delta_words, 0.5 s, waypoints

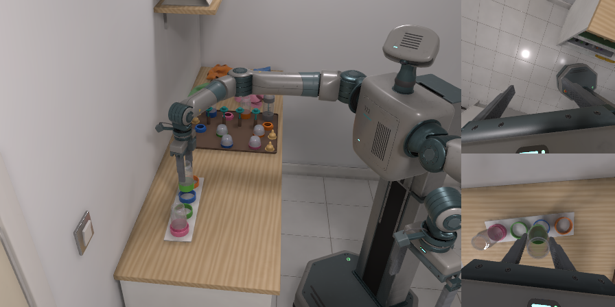R -162 968 1269, 1 100 1, 32 -1 95, 57. L 434 819 624, 0 100 0, -35 0 94, 128. Base. Camera 1111, 0 57 82, 100 -1 0

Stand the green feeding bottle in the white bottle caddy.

R left 6 down 16 near 79 tipaway 0 close 4 L right 0 tipaway 0 B500500500
